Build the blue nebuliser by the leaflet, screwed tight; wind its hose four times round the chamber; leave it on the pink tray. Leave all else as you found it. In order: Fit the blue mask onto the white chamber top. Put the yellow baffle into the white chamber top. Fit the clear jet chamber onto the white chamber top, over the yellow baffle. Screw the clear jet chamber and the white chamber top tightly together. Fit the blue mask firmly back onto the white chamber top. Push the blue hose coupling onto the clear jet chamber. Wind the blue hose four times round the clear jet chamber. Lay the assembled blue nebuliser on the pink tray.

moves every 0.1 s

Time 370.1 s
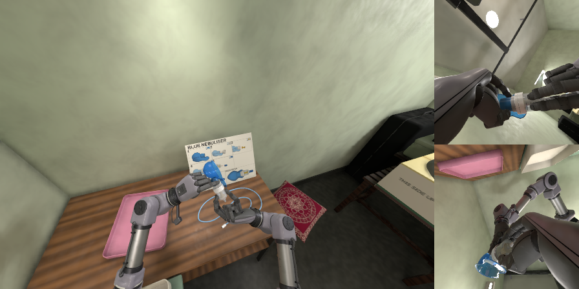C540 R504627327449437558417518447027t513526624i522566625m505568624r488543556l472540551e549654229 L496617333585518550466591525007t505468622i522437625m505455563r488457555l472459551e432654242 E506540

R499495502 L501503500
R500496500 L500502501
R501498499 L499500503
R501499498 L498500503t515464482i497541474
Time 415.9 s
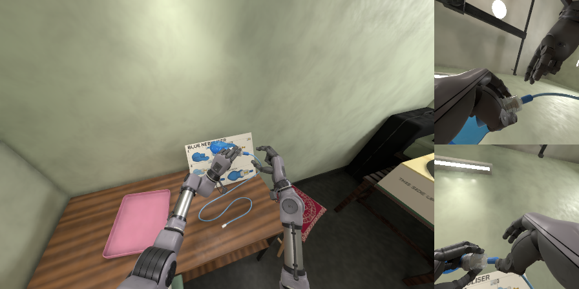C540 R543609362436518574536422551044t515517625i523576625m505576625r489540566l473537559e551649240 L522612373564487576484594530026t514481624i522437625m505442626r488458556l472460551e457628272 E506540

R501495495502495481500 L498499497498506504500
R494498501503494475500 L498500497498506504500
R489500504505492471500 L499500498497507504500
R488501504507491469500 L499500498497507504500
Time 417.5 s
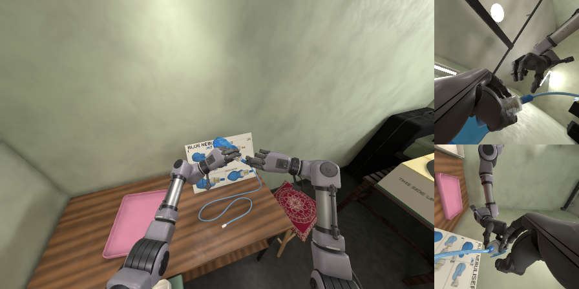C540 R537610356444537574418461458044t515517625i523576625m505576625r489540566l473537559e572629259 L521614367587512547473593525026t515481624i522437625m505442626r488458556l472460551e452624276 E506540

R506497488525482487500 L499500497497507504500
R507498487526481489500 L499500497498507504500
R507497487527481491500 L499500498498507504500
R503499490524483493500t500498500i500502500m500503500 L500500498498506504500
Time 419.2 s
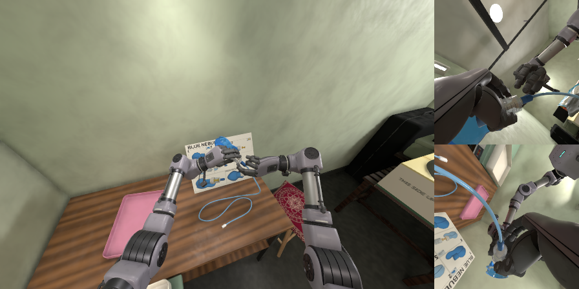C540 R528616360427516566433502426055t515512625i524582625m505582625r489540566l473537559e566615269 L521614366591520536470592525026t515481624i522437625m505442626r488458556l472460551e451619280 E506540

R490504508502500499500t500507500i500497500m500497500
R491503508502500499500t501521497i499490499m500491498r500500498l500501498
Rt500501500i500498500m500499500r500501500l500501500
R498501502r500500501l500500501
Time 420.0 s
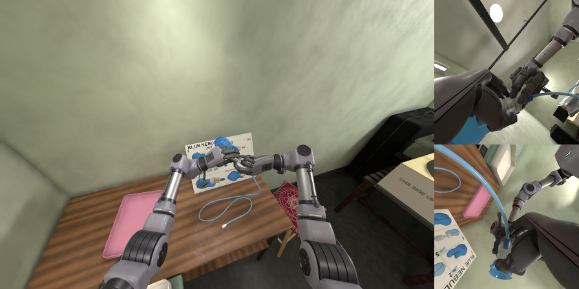C540 R525617363427515567433505426041t515517624i523573625m505574625r489540566l473538560e564612271 L521614366591520536470592525026t515481624i522437625m505442626r488458556l472460551e451619280 E506540

Ri500495500m500495500
Ri500495500m500495500
Ri500495500m500500499
Rt500505500i500498500m500497499l500500499
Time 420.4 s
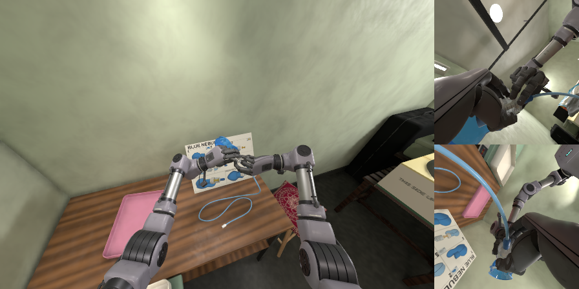C540 R525617363427515566433505426036t515518624i522568626m505571625r489540566l473538560e564612271 L521614366591520536470592525026t514481624i522437625m505442626r488458556l472460551e451618280 E506540

Rt501519496i499492498m500491497r500500498l500500498
Rt503534489i499484494m500483494r500500497l500500497
Rt504540483i498478492m500479491r500500497
Rt504537483m500479490r500500497l500500498
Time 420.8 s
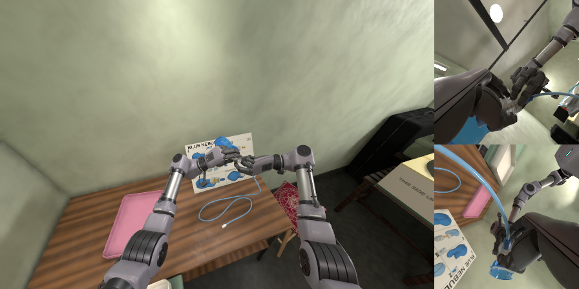C540 R525618363427515567433505426026t515527623i522566625m505569625r489540563l473538557e564612271 L521614366591520536470592525026t515481624i522437625m505442626r488458556l472460551e451619280 E506540

Rt504539482i498477492m500476490r500500497l500500498
Rr500500497l500500498
Rr500500497l500500498
Rr500501497l500501498
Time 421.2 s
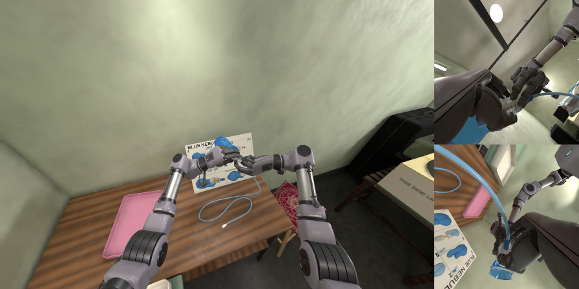C540 R525618363427515567433505426025t515527623i522566625m505569625r489540559l473538554e564612271 L521614366591520536470592525026t514481624i522437625m505442626r488458556l472460551e451618280 E506540

hold
Rr500501498l500501498
Rt502521494i499489497m500487496r500500499l500500499
Rt500499500i500499500m500499500r500499501l500499501
Ri500501500m500501500
hold
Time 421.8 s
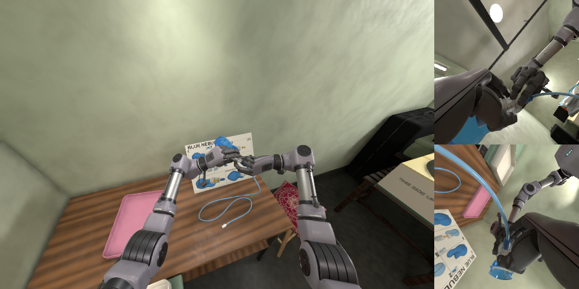C540 R525618363427515567433505426030t515525624i522568626m505571626r489540558l473538554e564612271 L521614366591520536470592525026t514481624i522437625m505442626r488458556l472460551e451618280 E506540

Rt500500499
Rt500499500i500500499m500500499
Rt500495500i500504500m500504500
Rt500494501i500505500m500505500r500500504l500500503
R499499501501500501500t500497501i500505500r500500505l500500504
R498499503503500503500i500502500m500501500r500500505l500500504
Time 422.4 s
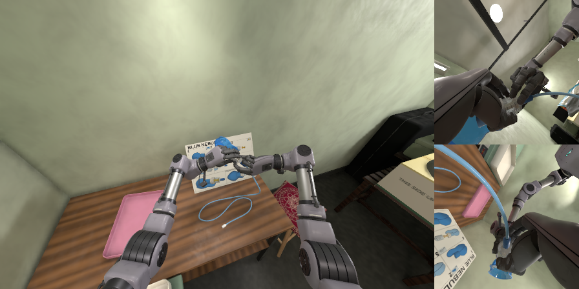C540 R525617363427515567433505426040t515519624i523573625m505576625r489540562l473538557e564612271 L521614366591520536470592525026t515481624i522437625m505442626r488458556l472460551e451619280 E506540

R498498503504500504500t500504500i500495500m500495500r500500504l500500503
Rt500505500i500495500r500500503
Rt499505500i500499500m500495500
Rt499504500i500501500m500499500
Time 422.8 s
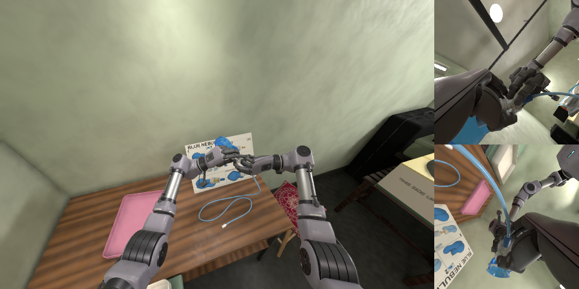C540 R524617364426510567433505426033t515524624i523572626m505572626r489540566l473538559e564612271 L521614366591520536470592525026t515481624i522437625m505442626r488458556l472460551e451619280 E506540

Rt500504500 Lt507455482i498526488r500499500
Rt501507498i500494499m500495498
Rt502523492i499485496m500486495r500500497l500500498
Rt504537483i498477493m500478491
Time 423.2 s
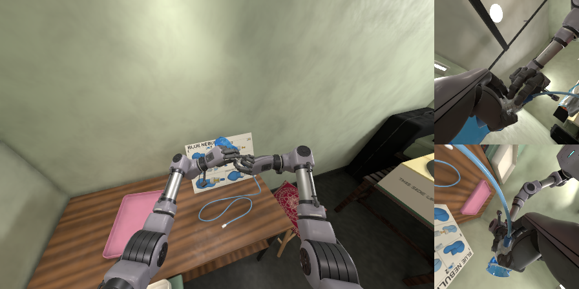C540 R524617364426510567433505426030t515527624i523571625m505572625r489540565l473538559e564612271 L521614366591520536470592525026t516481624i522437625m505442626r488457556l472460551e451619280 E506540

Rt505541480i498476492m500477490r500500497l500500497
Rt504533486i498480494m500481493r500500497
Rt503527490i499484496m500484495l500500498
Rr500500497l500500498
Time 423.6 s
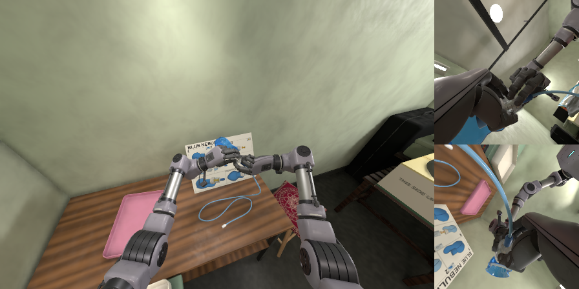C540 R524617364426510567433505426028t515528624i523571625m505571625r489540561l473538556e564612271 L521614366591520536470592525026t516481624i522437625m505442626r488457556l472460551e451619280 E506540

Rr500500497l500500498
hold
Rt501519494i499489497m500489496l500500499
Rt500504499i500497499m500497499r500500501l500500501
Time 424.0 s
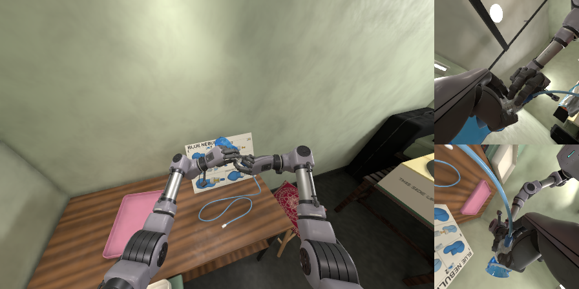C540 R524617364426510567433505426028t515528624i523571625m505572625r489540558l473538554e564612271 L521614366591520536470592525026t516481624i522437625m505442626r488457556l472460551e451619280 E506540

Rt500499500i500501500m500501500r500500502
hold
Ri500501500m500501500 Lt504455482
Rt500499500
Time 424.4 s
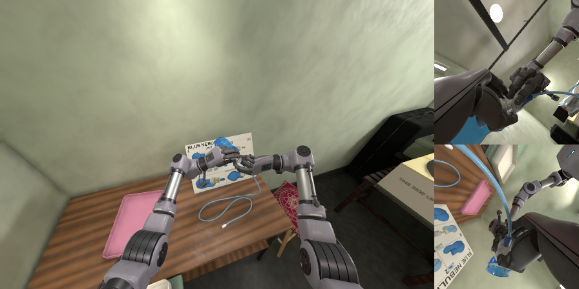C540 R524617364426510567433505426033t515526624i523573625m505574625r489540560l473538555e564612271 L521614366591520536470592525026t515481624i522438625m505442626r488457556l472460551e451619280 E506540

Rt500498500i500502500m500502500
R501501500502499503500m500502500
R501502499505499505500
R502503499506500506500t500497500m500499500r500500502l500500501
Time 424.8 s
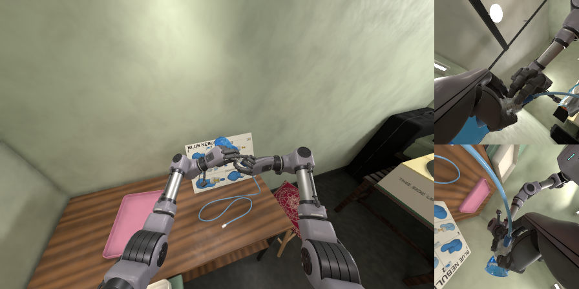C540 R524617364426504567433506426036t515524624i523575625m505576625r489540560l473538555e565611271 L521614366591520536470592525026t515481624i522438625m505442626r488457556l472460551e451619279 E506540

R501502499505500506500i500499500r500500503l500500503
Ri500498500m500498500r500500504l500500503
Rm500498500r500500503l500500503
R500500500i500498500r500500502
Rt500501500i500499500m500498500r500500502
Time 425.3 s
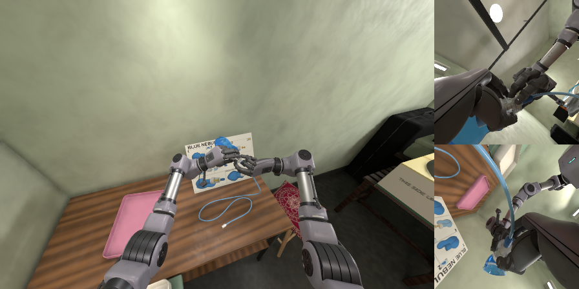C540 R525617363426498567433505426037t515522624i523573625m505573625r489540565l473538559e565612270 L521614366591520536470592525026t515481624i522438625m505442626r488457556l472460551e451619280 E506540

Rt500504501i500501500m500495500
Ri500501500m500499500
Rt500504500
Rt500505500i500499500
Rt500506500
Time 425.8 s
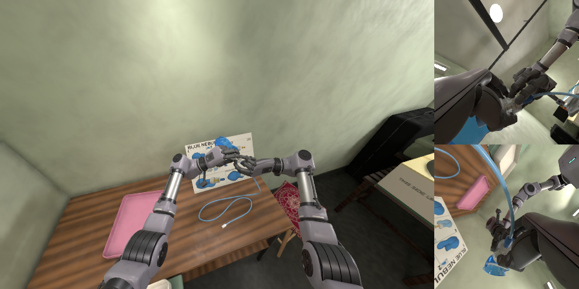C540 R525617363426499567433505426032t515526625i523574625m505573626r489540566l473538559e565612270 L521614366591520536470592525026t514481624i522438625m505442626r488457556l472460551e451619280 E506540

Rt501512497i500494499m500493498r500500499
Rt503528490i499485497m500484495r500500497l500500498
Rt505541479i498478493m500477490
Rt505541478i498477493m500477490r500500497l500500497
Rt505542478i498476493m500476490r500500497
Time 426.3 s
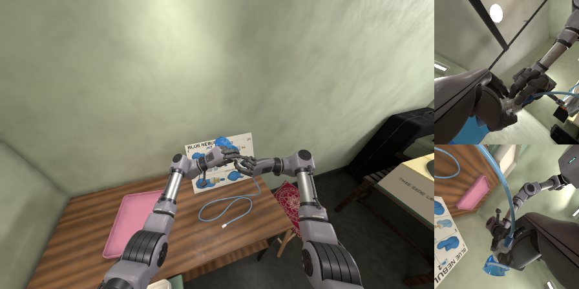C540 R525617363426498567433505426027t516529624i523572625m505571625r489540563l473538557e565612271 L521614366591520536470592525026t514481624i522438625m505442626r488457556l472460551e451619280 E506540

Rr500500497l500500498
Rr500500497l500500498
Rr500501497l500500498
hold
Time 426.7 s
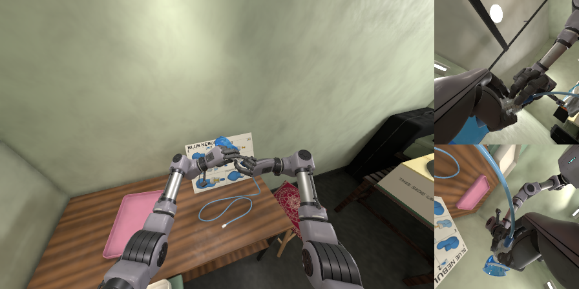C540 R525617363425498567433505426027t515529624i523572625m505571625r488541559l473538554e565612271 L521614366591520536470592525026t514481624i522438625m505442626r488457556l472460551e451619280 E506540

Rr500501497l500501498 Lt504469491i499517493m500516492
Lt501492499i500504499m500504499
Lt500501500i500499500m500499500
Rr500501499l500501498
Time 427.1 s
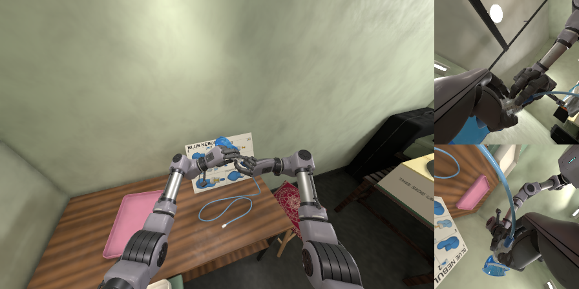C540 R525617363426499567433505426027t515529624i523571625m505571625r488541556l473539553e565612271 L521614366591520536470592525031t515484624i522436625m505441626r488457556l472460551e451619280 E506540

Lt500499500i500499500
Lt500499500m500500499
Lt500502500i500497500m500497500
Lt500503499i501491499m500490499r500502504l500501503
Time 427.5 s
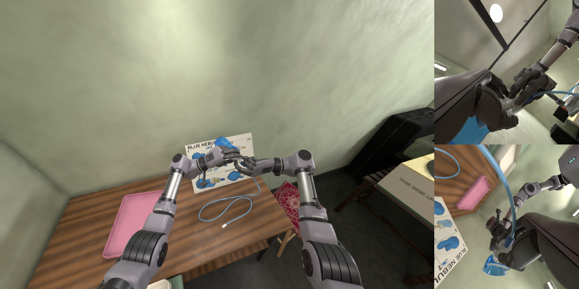C540 R525617363426499567433505426027t514529624i523572625m505571625r488542556l472539551e565612270 L521614366591520536470592525034t515485624i522434625m505438626r488457556l472460551e451619279 E506540

Lt500505499i501488499m500483499r500501505l500501504
Lt500505500i501488500m500484499r500501505l500501504
Lt500507500i501490500m500487500r500501505l500501504
Lt500508501i501491501m500490501r500501505l500501504
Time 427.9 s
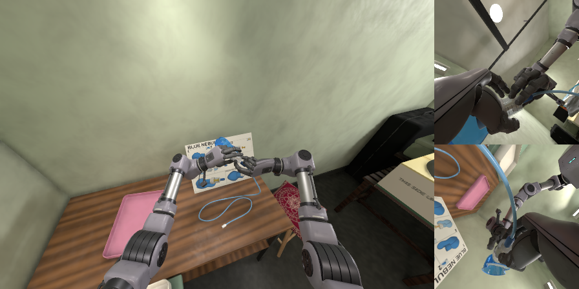C540 R525617363426499567433505426027t514529624i523572625m505571625r488542556l472539551e565612270 L521614366591520536470592525058t515492624i524419625m505419625r489459563l473461557e451619280 E506540

Lt500505500m500493500r500501504l500501503
Lt500501500l500501502
L498500499t500498500m500499500r500501502
L490500497t500497500
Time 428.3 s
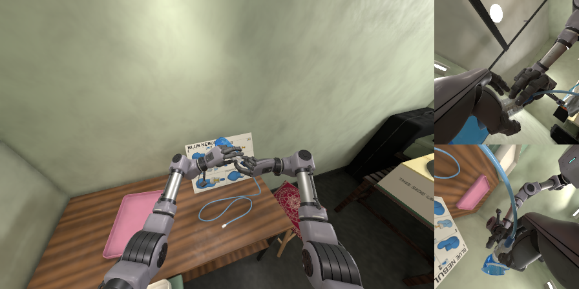C540 R525617363426499567433505426027t514529624i523572625m505572625r488542556l472539551e565612270 L520614365591520536470592525065t515494624i524415626m505414625r489460566l473462559e451619279 E506540

L482499494t500501500i500496499m500497500r500500501
L475498491t500505500i501493500m500493500
L470496489t500509500i501490500m500490500
L464494487t500510500i501490500m500490500
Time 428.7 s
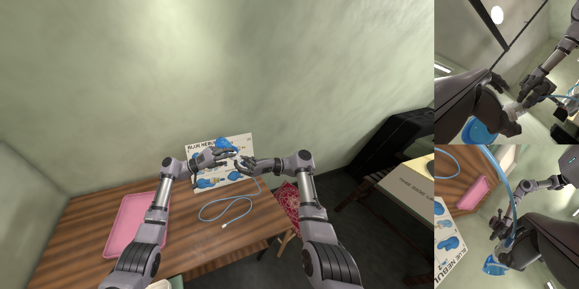C540 R525617363426499567433505426027t514529624i523572625m505572625r488542556l472539551e565612270 L509613362591521536469592524080t515500624i525406626m505406625r489460567l473462559e446627275 E506540

L460492485r500500499
Rt508542478r500501500l500501500 L459491483
L463492485
L478495491
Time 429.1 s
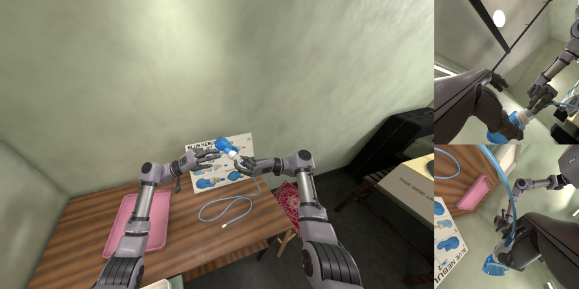C540 R525617363426499567433505426027t515529624i523572625m505571625r488543556l472540551e565612270 L494609356591521536469592524089t514505624i525401625m505401625r489460566l473462559e434634269 E506540

hold
hold
hold
hold
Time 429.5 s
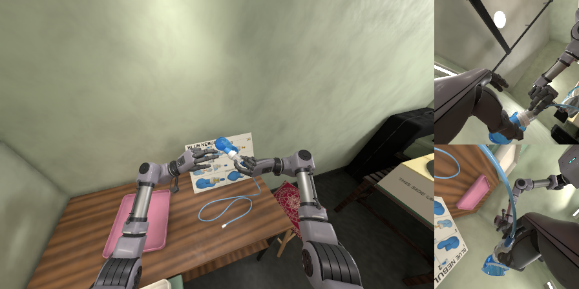C540 R525617363426499567433505426027t515529624i523572625m505571625r488543556l472540551e565612270 L493609355591520536470592525089t514505624i525401625m505401625r489460566l473462559e432634268 E506540

L499499500
R500497500 L500497500
R500493500e500493500 L500493500e500492501
R500487500e500486500 L500488500e500486500
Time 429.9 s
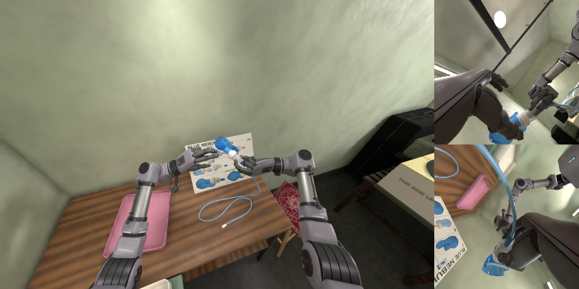C541 R529615362425499566434505425027t515529624i523572625m505571625r488543556l472540551e571612269 L498608353591520537470592524089t514505624i525401625m505401625r489460566l473462559e438634266 E506540

R500482500e500480500 L500482500e500480500
R500479500e500478500 L500479500e500478500
R500474500e500475500 L500474500e500475501
R500471500e500476500 L500471501e500475502
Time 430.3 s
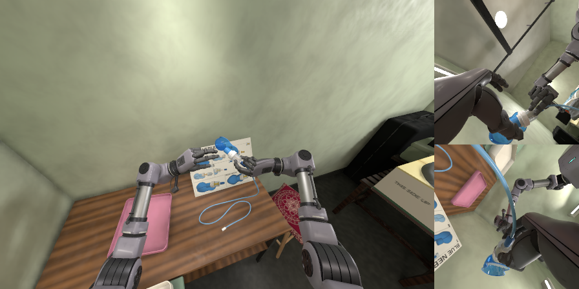C540 R523617359426499567433505426027t515529624i523572625m505571625r488543556l472540551e563615266 L491610351591520535470592525089t514505624i525401625m505401625r489460566l473462559e430636265 E506540

R500471500e500476500 L500471500e500476501
R501474500e500476500 L500474500e500477501
R500476500e500476500 L500476500e500477500
R500477500e500478500 L500478500e500477501
